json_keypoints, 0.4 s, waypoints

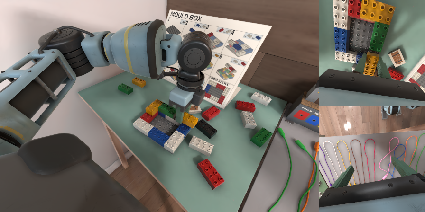R 380 -400 156, -1 -1 -100, 1 100 -1, 110. L 495 153 49, -1 1 -100, 100 -5 -1, 31. Base. Head 35 44. Camera 208 47 378, 59 41 -69, 57 -82 0
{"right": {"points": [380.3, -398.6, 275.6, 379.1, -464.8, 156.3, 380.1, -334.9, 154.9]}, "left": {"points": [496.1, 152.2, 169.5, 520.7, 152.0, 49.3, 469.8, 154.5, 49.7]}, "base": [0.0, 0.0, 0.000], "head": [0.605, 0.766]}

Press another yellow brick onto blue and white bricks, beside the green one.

{"right": {"points": [379.7, -398.4, 275.0, 378.2, -464.8, 155.9, 379.6, -334.8, 154.2]}, "left": {"points": [499.3, 161.7, 165.5, 508.4, 162.3, 45.4, 488.4, 163.2, 45.5]}, "base": [-0.1, 0.2, 0.000]}
